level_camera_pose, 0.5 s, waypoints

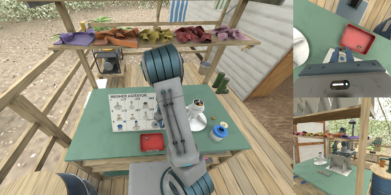R 109 678 401, 6 97 -22, -86 -6 -51, 21. Base. Camera 825, 0 71 70, 100 0 0
R527670350506597478414494449021 B500500500

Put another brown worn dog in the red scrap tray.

R507686336509596472430486429000
